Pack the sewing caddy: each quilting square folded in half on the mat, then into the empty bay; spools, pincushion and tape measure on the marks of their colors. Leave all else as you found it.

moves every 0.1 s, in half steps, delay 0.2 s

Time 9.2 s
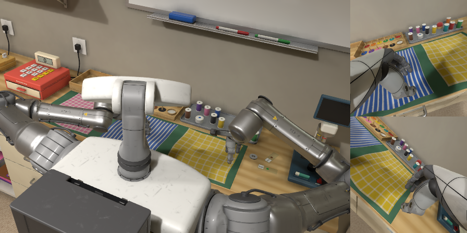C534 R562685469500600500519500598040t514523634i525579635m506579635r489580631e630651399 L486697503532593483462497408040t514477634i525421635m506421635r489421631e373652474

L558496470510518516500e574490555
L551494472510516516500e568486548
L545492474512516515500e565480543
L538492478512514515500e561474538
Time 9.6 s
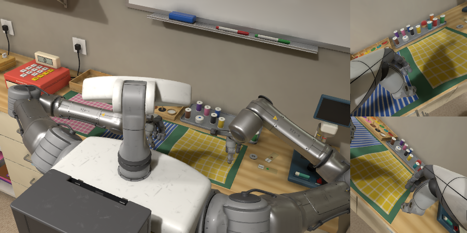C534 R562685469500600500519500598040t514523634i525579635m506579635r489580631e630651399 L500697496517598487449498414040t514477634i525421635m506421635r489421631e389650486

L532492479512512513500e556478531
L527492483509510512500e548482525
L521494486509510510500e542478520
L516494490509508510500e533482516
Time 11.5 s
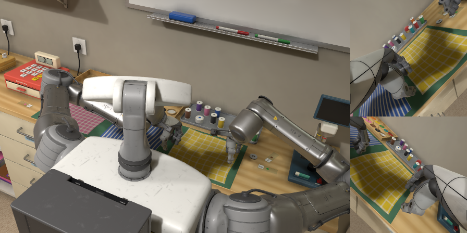C534 R561686469500600500519500598040t514523634i525579635m506579635r489580631e630651399 L509695491500600500438500422040t514477634i525421635m506421635r489421631e407642495

R487532497500496500500 L505508495
R487540497500496500500 L505514495
R489542497500496500500 L505518495
R493544496 L503522495
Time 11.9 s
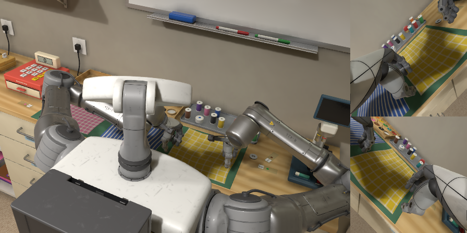C534 R559692468500600500516500599040t514523634i525579635m506579635r489580631e629655399 L510697490500600500438500422040t514477634i525421635m506421635r489421631e408644496

R495546495 L501524496
R497542497 L499528498
R498538499 L499530498
R500530500 L499526498
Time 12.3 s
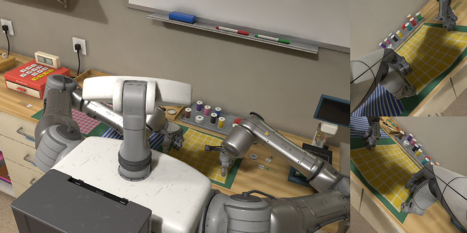C534 R558702468500600500515500599040t514523634i525579635m506579635r489580631e629661398 L511703490500600500438500422040t514477634i525421635m506421635r489421631e409648495

R499520498 L499518498
R499510498 L499508498
hold
hold
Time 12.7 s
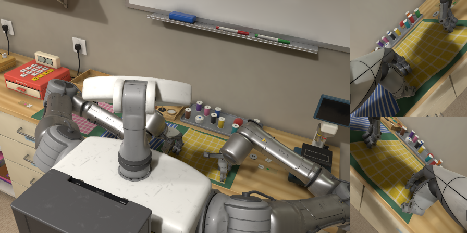C534 R558707468500600500515500599040t514523634i525579635m506579635r489580631e628663397 L511707490500600500438500422040t514477634i525421635m506421635r489421631e409652495

hold
L499500498
R499500498 L499502498
R499502498 L499504498
R499502498
R499502498 L499502498
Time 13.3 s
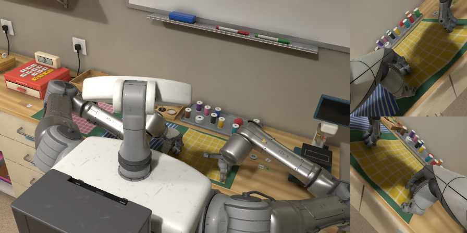C534 R558708468500600500515500599040t514523634i525579635m506579635r489580631e628664397 L511708490500600500438500422040t514477634i525421635m506421635r489421631e409652495

L499504498
hold
L498504499
hold
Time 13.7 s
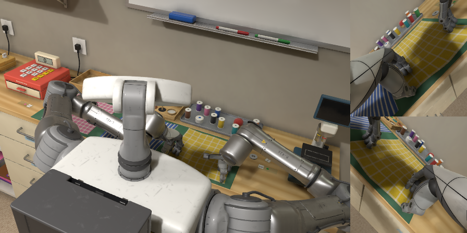C534 R558708468500600500515500599040t514523634i525579635m506579635r489580631e628664396 L511708490500600500438501422039t514477634i525422635m506422635r489421631e409653495

hold
Rt500503500i500497500m500497500r500496500 Lt500498500i500503500m500503500r500504500
R499502498t501504500i500495500m500495500r500495500 Lt501496500i500504500m500504500r500505500
Rr500495500 L499502498r500505500
Rt501504500i500495500m500495500r500495500 Li500505500m500505500r500505500
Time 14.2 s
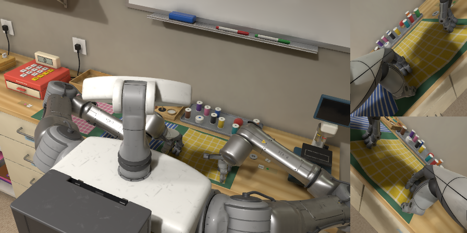C534 R558708468500600500515500599037t514524634i525576635m506578635r489576631e628664396 L511708490501600500438501422038t514476634i525422635m506422635r489424631e409653494

Ri500495500m500500499r500495500 Lt500497500m500505500r500505500
R499500496t501503500i500495500r500495500 Li500505500m500505500r500505500
Rt501504500i500495500r500495500 Lt500497501i500501500m500505500r500505500
Ri500494500m500501501r500495500 L497502497t500497501m500505500r500505500
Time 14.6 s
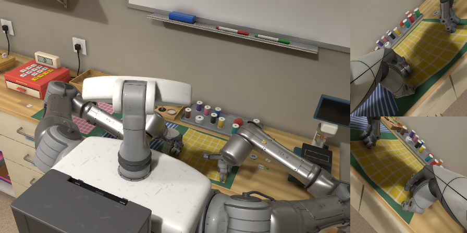C534 R558708468500600500515500599031t515527634i525572636m506577635r489570631e628664397 L511708490501600500438501422030t515472634i525423636m506428635r489430631e409653495

Rt501503501i500493500m500501501r500495500 Lt501496500m500505500r500505500
Rt501503500i500497499r500495500 Lt501495500m500505500r500505500
Rt501504500r500495500 Lt501494500m500505500r500505500
Rt501505500r500495500 Lm500505500r500505500
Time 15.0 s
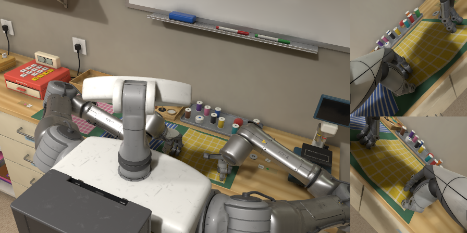C534 R558708468500600501515499599026t515531634i525569636m506578635r489564631e628664396 L511708490500600500438500422025t515470634i525423636m506434635r489436631e409653495

R499502498r500495500 Lt501493500m500505500r500505500
Rt501505500r500495500 Lt501492500m500505500r500505500
Rt501506500r500494500 L500502500t501492499m500505500r500505500
Rt501507500r500494500 Lt501496499m500505500r500505500
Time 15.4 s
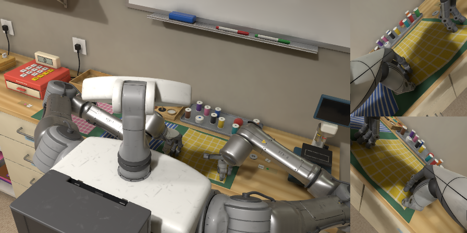C534 R558708468500600500515500599023t516534635i525568635m506578636r489558632e628664396 L511708490500600500438500422019t515467636i525424636m506440636r489442632e409652495

Rt501503499m500499500r499500500 Lm500505500r500505500
R500502500t502517495i499492498m500494499r500512500 Lt500499499m500506500
Rt504530488i498485495m500490497 Lt501490497i500505499m500502498r500494500
R500500500t500501500i500499501m500498500r500494500 Lt503476492i499512497m500504496
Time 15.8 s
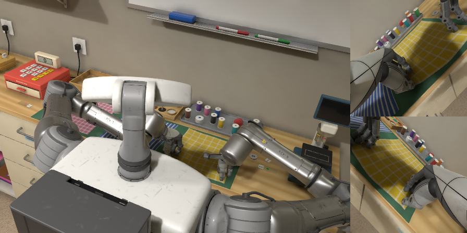C534 R558708468500600500515500599018t516537635i525566635m506577635r488557632e628664396 L511708490500600500438500422014t516465635i525424636m506446636r489448632e409652495

Ri501501502m500498501r500494500 L499502496t504467486i498518495m499507495
R498498499m500498502 Lt503471486i498518494m499507496
R498502499i500497500r500497499 Lt501481490i499511496m499508496
R499498498i500496500m500495500r500495500 Lt497515506i501497502m501497503r500504500
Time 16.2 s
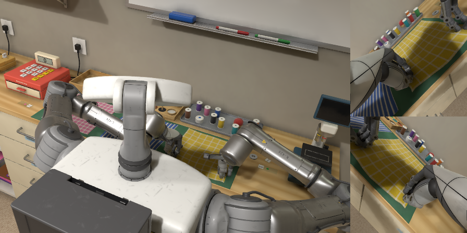C534 R558708468500600500515500599009t517541634i525562635m506572635r488556632e628664396 L511708490500600500438500422000t520443628i524434633m506451632r489441632e409653495

Ri500496500m500494500 Lt497512507i500499502m501497504r500506500
Ri500496500 Li500500502
Rt500499500i500495500m500495500 Lt499504503i500502501r500505499
Ri500495500m500494500 Lt500501502i500504501
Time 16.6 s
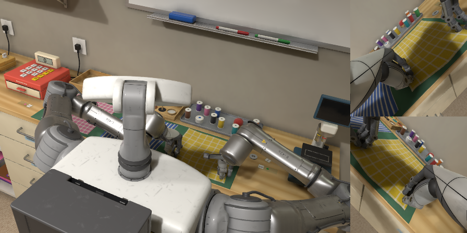C534 R558708468500600500515500599006t517539634i525557635m506566636r488552632e628664396 L511708490500600500438500422000t519449633i524434635m506452634r489446632e409653495

R499498498i500495499 L499500498i500505500r500502500
R499492498m500494500 L499494498i500506499m500498501
R500484500m500494499 L499488498i500508499
R501480502m500494500 L500482500
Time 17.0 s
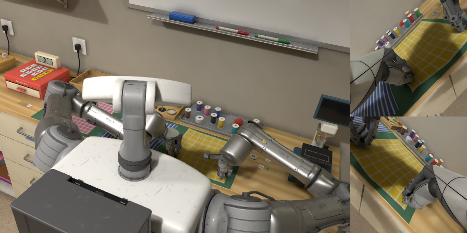C534 R558707468500600500515500599001t517538634i525551635m506559636r488551632e628663397 L511708490500600500438500422000t519448634i525436636m506451634r489449631e409652495

R500482500m500494500 L500482500i500508499
R499490498t500502500m500497500 L500488500i499509498
R499496498t502516495i498496498m500497498r500504500 Lt499504500i499505498m500494501r500496500
Rt503529488i496489494m499495495 Lt499505500
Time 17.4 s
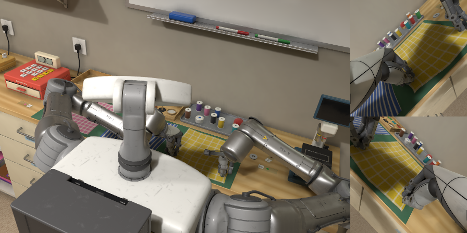C534 R558704468500600500515500599000t517539634i525551635m506552635r488551632e629661397 L511705490500600500438500422000t518450635i526440637m506452634r489449632e409650495

Rt504534484i495485492m499493495
Rt502524490i497487494m500495497 Lt500501500i499505499
Rt502512495i499491496m500499500 Lt500499500i499505499m501496502
Rt501502498i499496498m500502501 Lm500496502
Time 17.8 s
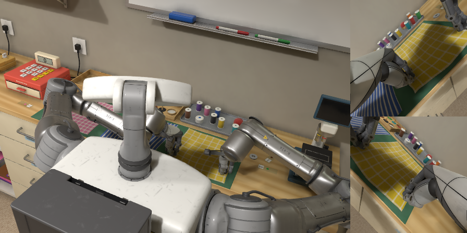C534 R558704469500600500515500599000t518547633i524555636m506550633r488555632e629661397 L511705490500600500438500422000t518451634i526440636m506450633r489445632e409650495

Rt500497500i502499500m500503502 Lt500501500
Rm500503501 Lt500502500i499504499
Lm500496502
Ri500499499m500501500 Lt500501500
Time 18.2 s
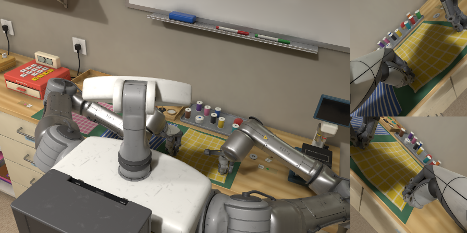C534 R558704469500600500515500599000t517543633i525555636m506553635r488555632e629661397 L511705490500600500438500422000t518451634i526441637m506449634r489445632e409650495

Rt502509497i499494497m500497499 Lt500500499i499504498
Rt504522491i497487494m500493497
Rt506528486i496484492m500492496 Lt500499499i499504498
Rt504518491i497489495m500495497 Li499503499m499496502
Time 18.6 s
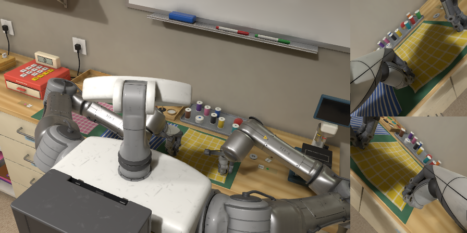C534 R558704468500600500515500599000t518545632i526554635m506552634r488555632e629661397 L511705490500600500438500422000t518452633i525441636m506449634r489445632e409650495

Rt502508496i499493497m500498499 Lt499508502i501492502m499499498r500502498
Rt500499499i502497499m499501500 Lt496525504i499473504m499508481r500512487
Rt499495501i500501500m499502501 Lt493540503i496463502m500510460r501519465
Rt499496501 Lt492547499i494461498m500504457r501511450
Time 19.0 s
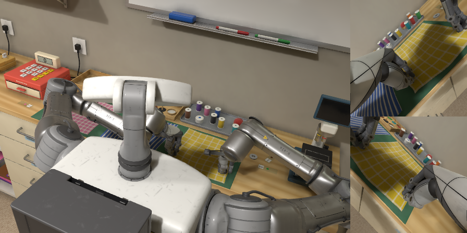C534 R558704469500600500515500599000t518545631i526555635m506552634r488555632e629661397 L511705490500600500438500422010t516466636i526424640m505454622r489453623e409650495

Rm500501501 Lt495534497i496474496m501497470r501501458
Ri499499500 Li494482495r500495478
Rt500501500i499498500 Lt499508498i496492497
Lt499505499m501498496r500498497
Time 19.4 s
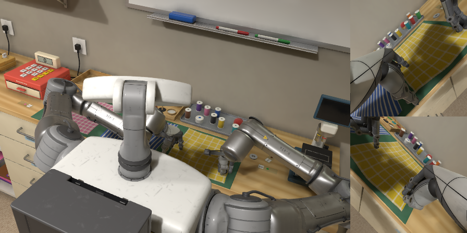C534 R558704468500600500515500599000t517542632i526556635m506554635r488555632e629661397 L511705490500600500438500422066t509505634i520392636m506455584r490459575e409650495

R500500500t500501501i500499500m500501500r500501500 L500500500t500498500i499501500r500498497
R499506502t499493501i501508501m501510501r500510501 L503504505t501493501i499504500
R497508505t497481502i501522502m501520502r500519501 L506508507t502489501i500506500
R499506502t496476500i501524500m500528500r500526500 Lt502489500i500506499
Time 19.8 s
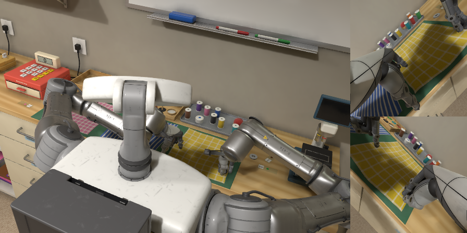C534 R558705469500600500515500599000t517542633i525556636m506556635r488558632e629662397 L511705491500600500438500422065t509505634i516396637m507453580r490457572e409651495

R500500500t497481500i499520499m500520499 Lt502490500
R499498498t499491500i499511499m500511499r500510499 L499498498t502491500
Ri499505499r500504499 Lt502491500i500503499
Lt502490500i500507500
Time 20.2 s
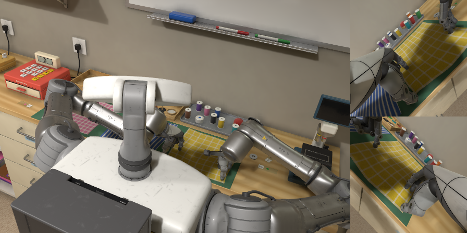C534 R558706470500600500515500599048t513518634i525583636m507583635r488583632e628662398 L512706491500600500438500422048t512491634i517402636m507453580r490457572e410651495

Rm500501500 Li499510500
Lt501497500i500510500
Lt500499500i500504500
Lt500499500i500504500
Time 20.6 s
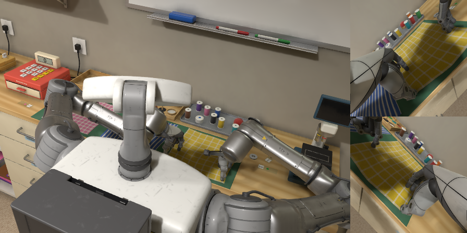C534 R558706470500600500515500599049t513518634i525583635m507584636r488584631e628662398 L512706491500600500438500422035t513483634i516412636m507453580r490457572e410651495

hold
Lt499502500
Lt500494499i501509499m500500498r500499498
Lt500499500i500501500m500501500r500499500
hold
Lm500500501r500500501
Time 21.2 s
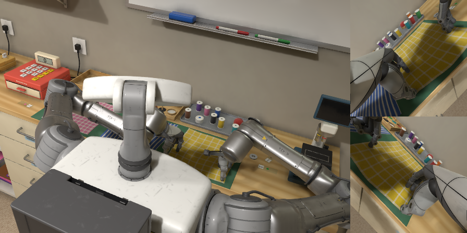C534 R558706470500600500515500599049t513518634i525583635m507584636r488584631e628662398 L512706491500600500438500422027t514480634i517420635m507453579r490456570e410651495

hold
hold
R499502498 L499502498
R499504498502500499500 L499504498502500499500
R499510498504500499500 L499510498503500497500
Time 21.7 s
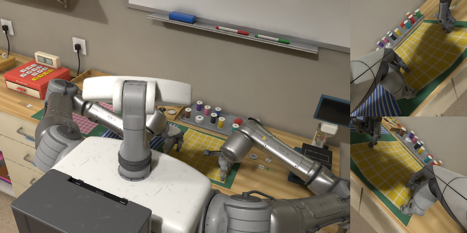C534 R558706470500600500515500599049t513518634i525583635m507584636r488584631e628662398 L512706491500600500438500422031t513482634i516417636m507453580r490456571e410651495

R499512498504500499500 L499512498503500497500
R499510496504500501500 L499512498
R499506498 L499508498502500499500
R499508498502500499500 L501510498
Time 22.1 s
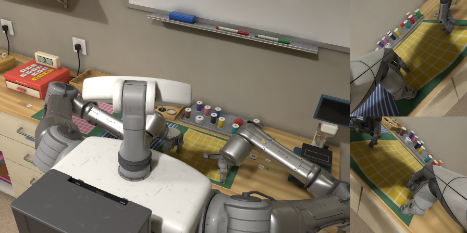C534 R558708469500600503515497599049t513518634i525583635m507584636r488584631e628664396 L512708491501600502438502422031t513482634i516417636m507453580r490456571e409654495

hold
R498508501
hold
hold
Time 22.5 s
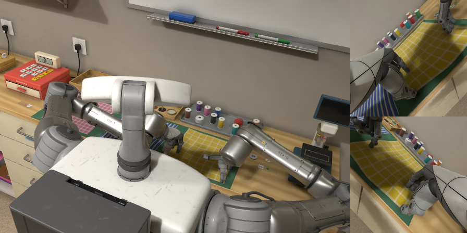C534 R558708469501600503515497599049t513518634i525583635m507584636r488584631e628664396 L512708491501600502437502422032t513483634i516417636m507453580r490456571e410654495

Rt500502500i500499500m500498500r500498500 Lt500498500i500503500
Rt501505500i500495500m500494500r500495500 Lt501494500i500506500
Rt501508500i500492500m500491500r500492500 L499508498t501491500i500509499
Rt502512500i500490500m500490500r500490500 Lt502489501i500511500
Ri500490500m500494500r500489500 Lt502489500i500506500
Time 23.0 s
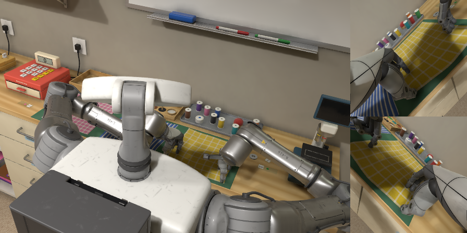C534 R558708469501600502514498599042t513519634i525577635m507577636r488578631e628664396 L512708491501600502437502422027t513482634i516423635m507453580r490456571e410654495

Rt502512500i500496500m500494500r500495500 Lt502487500i500504500
Rt502510500i500499500m500499500r500496500 Lt501491498i501507498
Rt501513498i499496499m500496499r500495500 Lt502477495i503519494m500500497r500500497
Rt503526494i499488497m500493498r500494500 Lt504464489i505530488
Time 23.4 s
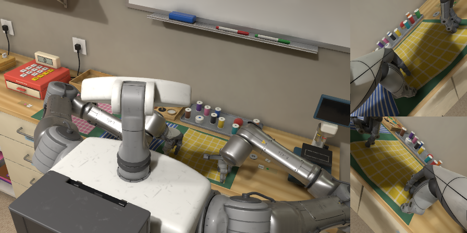C534 R558708469501600502514498599034t514521635i525571635m507571636r488571631e628664396 L512708491501600502437502422023t513480635i517430635m507453580r490456571e409653495

Rt504537488i498482494m499489496r500495500 L502510501t505460487i505528488m500500496r500500497
Rt504535489i499487496r500497500 Lt502475490i503516492m500500497r500500497
Rt500514495i499494499m500495499r500496500 Lt501484494i502510496m500500497r500500497
Rt498500501i500499501m500499502 Lt500489497i501506499m500500497r500500497
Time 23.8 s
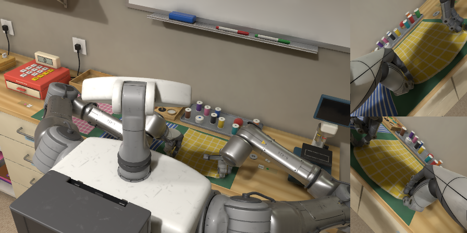C534 R558709470500600503515497599000t518545629i524559632m506562632r488564631e628664396 L512709491501600502437502422000t517459631i520450629m507453576r490456568e410654494

Rt498494503i500502502m500501502r500496500 Lt498509503i497482506m500500502r500501505
Rt498494503m500500502r500496500 Lt498510504m500499504
Rt498494502r500496500 Lt498511504
Rt498493502i501502501 Lt497514504i498492502m500500504
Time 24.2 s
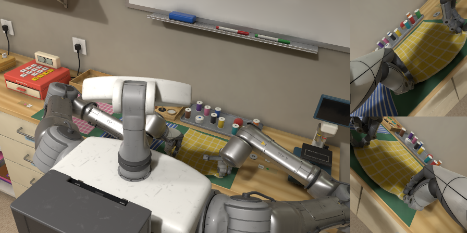C534 R558708470501600504515496599001t517543632i524559634m506561634r488559631e628664396 L513708492502600502438503422000t517461632i517437634m507452577r490457571e409654494

Ri501501501r500498500 Lt498507501i500503500m500501502r500499499
R499498498 L499500498500500500500t499503500i501507499m500501498r500500497
Lt499502500i501508499
Lm500500496r500500497
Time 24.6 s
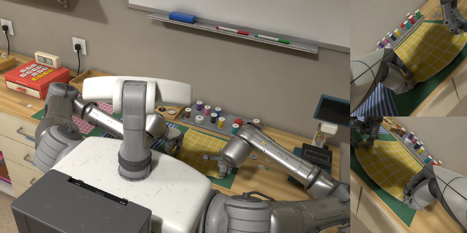C534 R558708470501600504515496599004t517540632i525560634m506560635r488557631e628664396 L513708492502600502438503422003t516463633i517436635m507453579r490456570e410654495

Rt499497501 Lm500500497r500500497
Lt499499500i500502500m500500497r500500497
Rt500502500i500497500m500498500 Lt500495499i501505498r500499498
R499502498t501513496i499491497m500495498r500499500 Lt501484495i503516494m500500498
